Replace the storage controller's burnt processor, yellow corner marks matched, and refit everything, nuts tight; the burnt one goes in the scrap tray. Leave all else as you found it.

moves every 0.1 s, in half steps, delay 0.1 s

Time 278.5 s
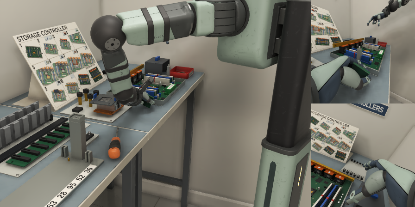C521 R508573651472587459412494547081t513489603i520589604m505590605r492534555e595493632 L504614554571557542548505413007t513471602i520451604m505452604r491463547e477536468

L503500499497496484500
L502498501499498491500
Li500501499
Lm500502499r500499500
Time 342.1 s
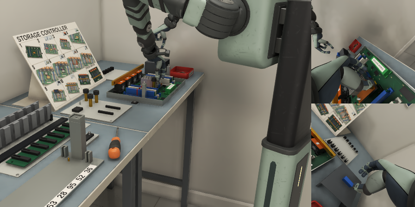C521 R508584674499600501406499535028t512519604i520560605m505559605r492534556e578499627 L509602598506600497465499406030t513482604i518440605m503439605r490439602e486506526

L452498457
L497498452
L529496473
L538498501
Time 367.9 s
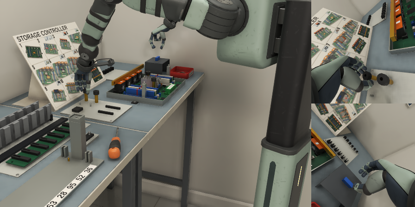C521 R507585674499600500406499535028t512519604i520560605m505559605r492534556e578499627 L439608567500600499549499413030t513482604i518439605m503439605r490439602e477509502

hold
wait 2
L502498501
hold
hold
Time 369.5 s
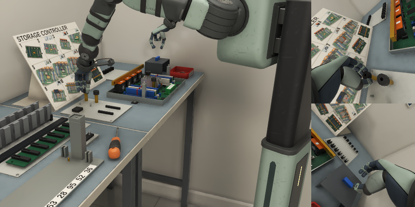C521 R507585674499600500406499535028t512519604i520560605m505559605r492534556e578499627 L439608567500600499549499413017t513477604i518446605m503449606r490449602e477509503

Lt501489497i500504499m500502499
Lt502484496i500506498m500504499
Lt501488497i500505499
L503490499i499507498m501506498r500501500
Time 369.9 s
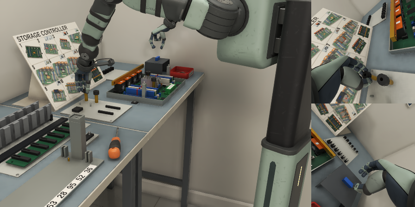C521 R507585674499600500406499535028t512519604i520560605m505559605r492534556e578499627 L439608567500600499549499413015t513475604i518447605m503449605r490453602e477509503

L501476498
L501454496
L503432497
L513418505
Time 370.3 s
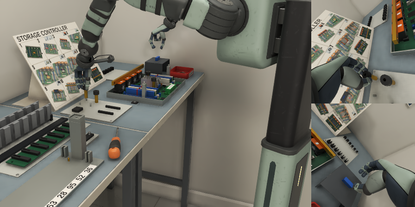C521 R507585674499600500406499535028t512519604i520560605m505559605r492534556e578499627 L439603567500600499549499413014t513475604i518447605m503449605r490453602e477505501

L526414516
L548432531t500489497i500508498
L570462546
L584484555t500488497
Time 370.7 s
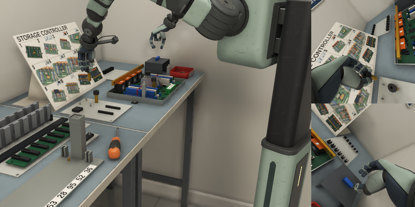C521 R507585674499600500406499535028t512519604i520560605m505559605r492534556e578499627 L444586570500600500549500413014t513475604i518447605m504449605r490454602e482493500

L588494556i499508497
L590498555t501487496e519494552
L589500554
L587500554501500498500t501486496
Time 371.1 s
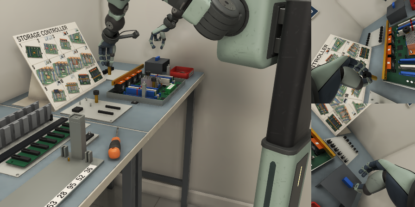C521 R507585674499600500406499535028t512519604i520560605m505559605r492534556e578500627 L463584583500600499549500413014t513475604i518448605m504450605r490454602e487489509

L589498554m500506497
L589498554
L589498554t501486495i499509497
L589498554t501485495
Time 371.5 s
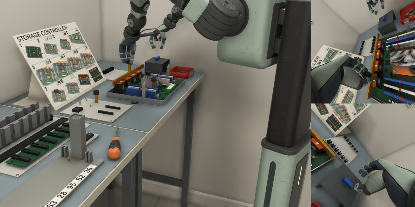C521 R507585674499600500406499535028t512519604i520560605m505559605r492534556e578500627 L481584595500600500549500413014t513475604i518447605m503450605r490454602e494487522

L587498552
L585502551
L585508551
L569526543e537534556
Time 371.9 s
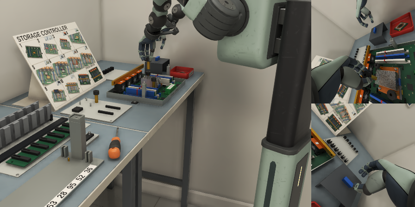C521 R508585674499600500406499535028t512519604i520560605m505559605r492534556e578500627 L500584608500600500549500413014t513475604i518447605m503450605r490454602e505488536

L546552526e520550548
L522562510500500500500e508552537
L506550502
L499528497
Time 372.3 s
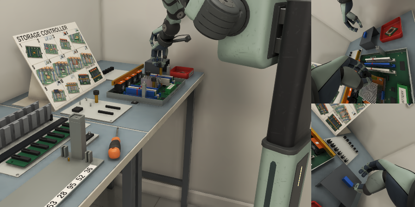C521 R508585674499600500406499535028t512519604i520560605m505559605r492534556e578500627 L511594615500600499549499413014t513475604i518447605m503450605r490454602e510496546

L500510496
hold
hold
hold
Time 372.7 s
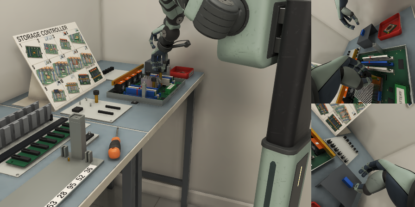C521 R508585674499600500406499535028t512519604i520560605m505559605r492534556e578499627 L511598615500600499549500413014t513475604i518447605m503450605r490454602e510499548

hold
hold
L498498495
hold
hold
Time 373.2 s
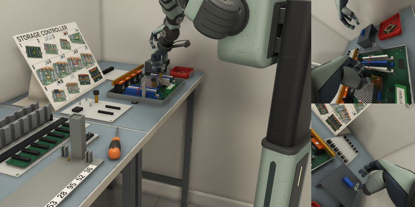C521 R508585674499600500406499535028t512519604i520560605m505559605r492534556e578499627 L511598615500600499549500413014t513475604i518447605m503450605r490454602e510499548

hold
L502502494503500503500
L505506493505500504500
L504506495503500503500
L501506496
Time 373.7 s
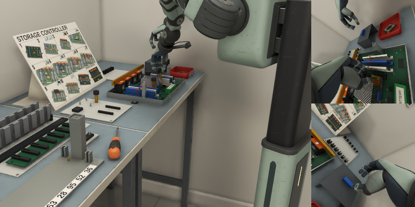C521 R508585674499600500406499535028t512519604i520560605m505559605r492534556e578499627 L511599615498600501549502413014t513475604i518447605m503450605r490454602e510499548

L500506496
L499508497
L499508497
L501506496502504501500
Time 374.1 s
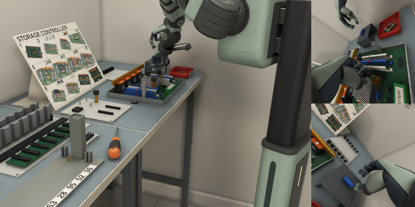C521 R508585674499600500406499535028t512519604i520560605m505559605r492534556e578499627 L511601614497600501549503413014t513475604i518447605m503450605r490454602e511500549

L501502496502520501500
L501500496501540498500
L500498496501564498500
L500498496500582500500
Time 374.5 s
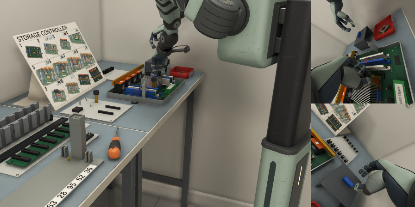C521 R508585674499600500406499535028t512519604i520560605m505559605r492534556e578499627 L511602615498600502535503406014t513475604i517447605m503450605r490454602e508500547

L500498496500590500500
L500498496500586500500
L500498496502556501500t499486496m501507497
hold
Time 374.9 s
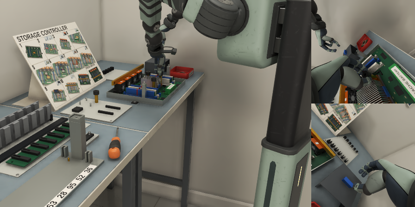C521 R507585674499600500406499535028t512519604i520560605m505559605r492534556e578499627 L511602614500600502474502404013t514474604i517447605m503450605r490454602e501502542

hold
hold
Lt500493498i500505499m500504499
Lt501500500i500501500m500501500
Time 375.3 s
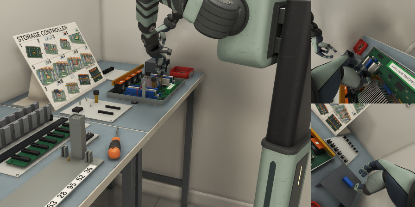C521 R508585674499600500406499535028t512519604i520560605m505559605r492534556e578499627 L511602614500600503465502406014t513475604i518446605m503449605r490454602e500503542

Lt500501500i500499500m500499500r500499500
Lt500501500
Lt500501500i500499500m500499500r500498500
Lt500501500r500498500
Lt500505500i500495500m500495500r500494500
Lt500506500i499493499m501490499r500490500
Lt499505500i499493499m501489499r500488500
Li500498500m500495500
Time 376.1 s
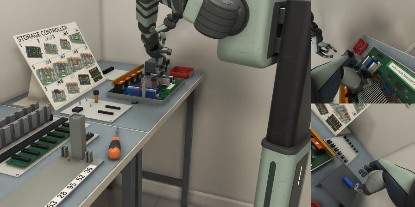C521 R508585674499600500406499535028t512519604i520560605m505559605r492534556e578499627 L511602614500600503465502406025t513479604i518441605m503444605r490448602e500503542

hold
Lm500502500
Li500501500
hold
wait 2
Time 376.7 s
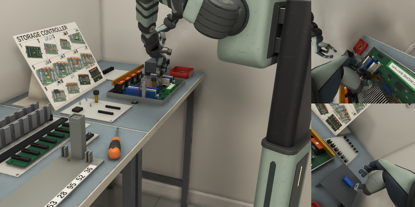C521 R508585674499600500406499535028t512519604i520560605m505559605r492534556e578499627 L511602614500600503465502406030t513482604i518439605m504439605r490439602e500503542

hold
L501498496
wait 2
L489496507492500493500
L475492510488502487500
L473494492491500490500
L483498470497500497500
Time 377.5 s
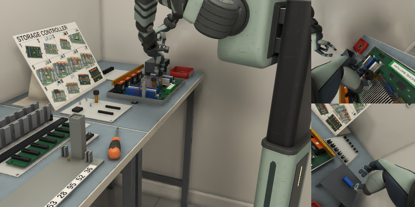C521 R508585674499600500406499535028t512519604i520560605m505559605r492534556e578499627 L509601616505600498465500406030t513482604i518439605m504439605r490439602e499505542

L533498459e493484485
L576498462
L576500496i501508499
L537502537m501507499
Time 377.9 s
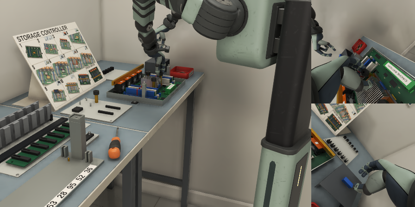C521 R507585674499600500406499535028t512519604i520560605m505559605r492534556e578499627 L513601610506600497465499406035t512482604i517436606m502433606r489438602e499502540

L475500555i500501500m500502500
L430500540
L431500491
L452498452t492497500
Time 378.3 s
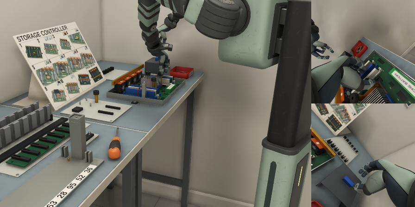C521 R508585674499600500406499535028t512519604i520560605m505559605r492534556e578500627 L513601618507600495464498407033t522485605i517440605m503440605r490438602e501507544

L527500440t495496499
L578496457t499499500
L582500497
L544500536i501506499
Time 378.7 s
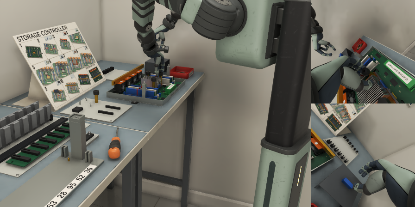C521 R507585674499600500406499535028t512519604i520560605m505559605r492534556e578499627 L512601611506600497466500406035t513482604i517435606m502433606r490439602e499502540

L479498552i500501500
L430502538
L431502491
L450498451t492497500
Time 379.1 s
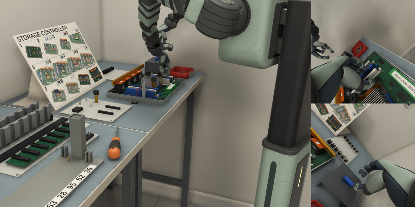C521 R508585674499600500406499535028t512519604i520560605m505559605r492534556e578500627 L513601618507600496464498407033t522485605i517440605m503439605r490438602e501507544

L526500441t494496499e486472475
L580496457t498499500e507472494
L585500495i501506499
L542500535i501505499
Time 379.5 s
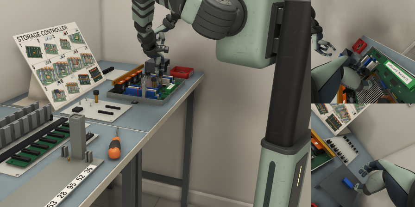C521 R507585674499600500406499535028t512519604i520560605m505559605r492534556e578499627 L513601611506600497466500406035t512482604i517435606m502433606r490439602e498502540

L476498553i501501500
L430500540
L431502491
L452498452t492496499
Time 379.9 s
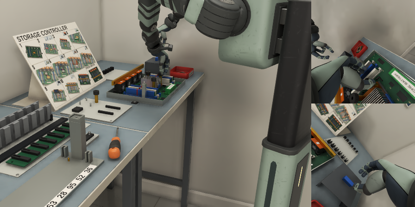C521 R508585674499600500406499535028t512519604i520560605m505559605r492534556e578500627 L513601618507600495464498407034t522486605i518439605m503439605r490438602e501508544

L525500439t495496499
L578498457t499499500
L585500495i501507499
L545500534i500506499
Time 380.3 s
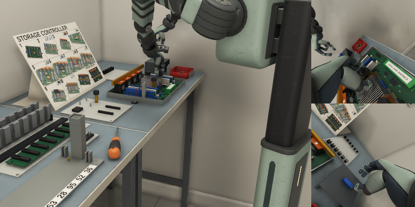C521 R507585674499600500406499535028t512519604i520560605m505559605r492534556e578499627 L512601611506600498466500406035t512482604i517435606m502433606r490439602e499502540

L476498553i500501500
L430500540
L431502491
L452498452t492496499
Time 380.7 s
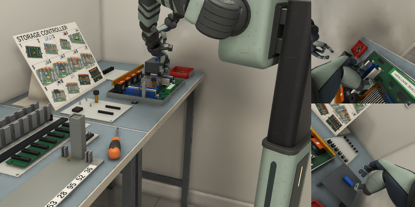C521 R508585674499600500406499535028t512519604i520560605m505559605r492534556e578500627 L513601618507600495464498407033t522485605i518439605m503439605r490438602e501507544

L527498440t495496499
L580496457t499499500e507472494
L585500495t499500500i501507499e519498518
L542502535i501506499
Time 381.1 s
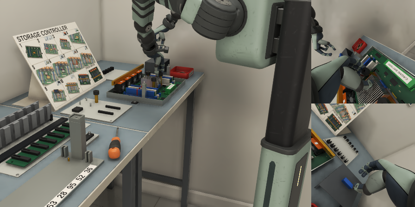C521 R507585674499600500406499535028t512519604i520560605m505559605r492534556e578499627 L512601611506600497466500406035t513482604i517435606m502433606r490439602e499502540

L476498553i500501500
L431500542
L437502508
L459498485503498503500t492497500
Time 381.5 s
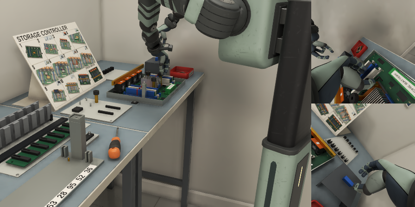C521 R508585674499600500406499535028t512519604i520560605m505559605r492534556e578500627 L513602618507600495464498407033t522485605i518439605m503439605r490438602e501508544

L506500479504500506500t493494499
L533500480506500513500t498498500
L531500486
L514498492
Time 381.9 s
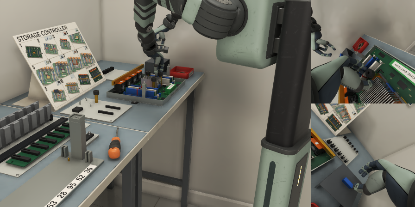C521 R507585674499600500406499535028t512519604i520560605m505559605r492534556e578499627 L510602616502600498465499406030t512482604i518439605m503440605r490439602e501505543

hold
L497500497500500500500
L494498498
L487496501498500493500
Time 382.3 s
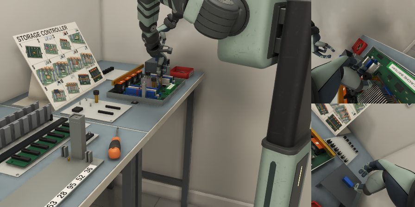C521 R508585674499600500406499535028t512519604i520560605m505559605r492534556e578500627 L512602615500600499465499406030t512482605i518439605m503440605r490439602e501504543

L478494502496500488500
L473496488497500490500
L480498469
L531498458
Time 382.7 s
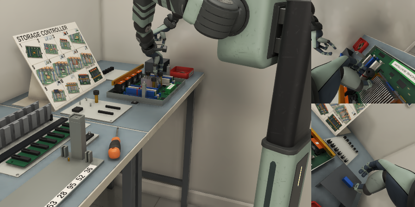C521 R508585674499600500406499535028t512519604i520560605m505559605r492534556e578499627 L507602615506600497465499406030t512482605i518439605m503440605r490439602e498506541

L578498463
L578502497i501508499
L538502536
L474498552i500501500
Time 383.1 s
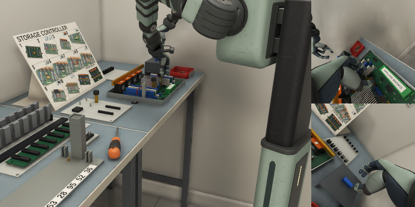C521 R507585674499600500406499535028t512519604i520560605m505559605r492534556e578499627 L517602611506600497465499406031t512482605i517438605m503438606r489437603e500502541

L430500538
L433500492
L454498453t492497499
L526500441t496497499e486474475
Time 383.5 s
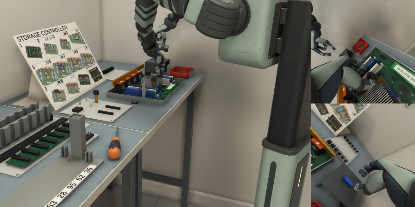C521 R508585674499600500406499535028t512519604i520560605m505559605r492534556e578500627 L508602617506600497465499406033t516485605i517439605m503439605r490439602e500507543

L580498457
L583500495t499500500
L543500533i501505499
L477498551
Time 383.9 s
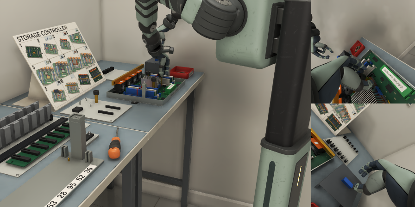C521 R507585674499600500406499535028t512519604i520560605m505559605r492534556e578499627 L517602611506600497465499406031t512482604i517438606m503438606r489437602e500502541

L430500538
L430502493i500499500
L453498455
L528498442
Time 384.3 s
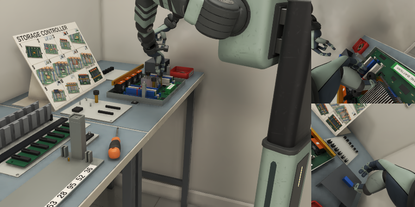C521 R508585674499600500406499535028t512519604i520560605m505559605r492534556e578500627 L508602617506600497465499406032t516485605i518440605m503439605r490439602e499508542

L581496455
L583500495i501507500
L541502534i501505500
L475498550
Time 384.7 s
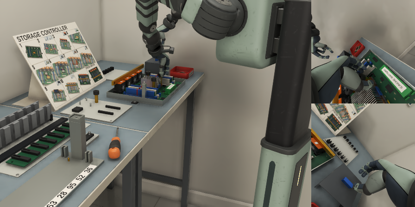C521 R507585674499600500406499535028t512519604i520560605m505559605r492534556e578499627 L517602611506600497465499406032t512482604i517438605m503438606r489437602e500502541

L430500538
L430502493
L448498455t492496500i500499500
L499498452t496497500e479484475
